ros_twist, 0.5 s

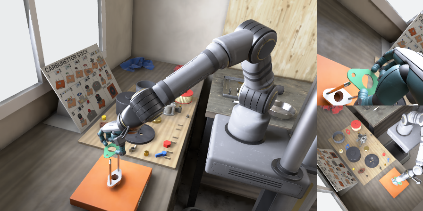R 447 321 983, 0 0 -100, 93 -36 0, 23, tips 14 14 91, 13 63 91, 5 37 55. Base. Camera 209 779 1430, 21 -84 -49, -95 -29 9

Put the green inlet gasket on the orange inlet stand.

twist: {linear: {x: -0.011, y: -0.012, z: -0.022}, angular: {x: -0.01, y: -0.02, z: 0.02}}
gripper: {position: 0.008}
thumb: {thumb_x: 0.000, thumb_y: 0.000, thumb_z: 0.000}
index: {index_x: 0.000, index_y: 0.000, index_z: 0.000}
middle: {middle_x: 0.000, middle_y: 0.000, middle_z: 0.000}
cmd_vel: {linear: {x: 0.000, y: 0.000}, angular: {z: 0.000}}
